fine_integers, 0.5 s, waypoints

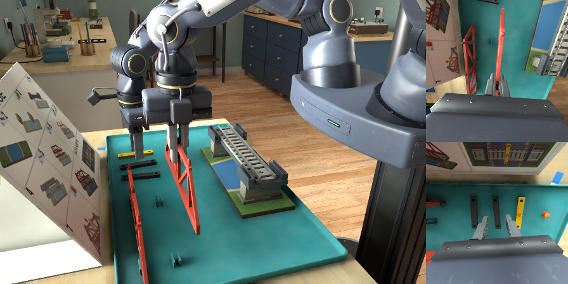R 612 -117 50, 0 0 -100, 10 -99 0, 38. L 556 133 152, 0 0 -100, -100 0 0, 5. Base. Camera 666 700 444, -27 -87 -42, -96 29 1
61151,-11739,4955,31359,1613,6,3800,55581,13336,15235,-22173,22248,-89,536,0,0,0

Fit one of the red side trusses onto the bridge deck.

61141,-11739,4974,31359,1614,17,3800,39577,3683,17782,-22196,22258,-52,0,-7,-5,0
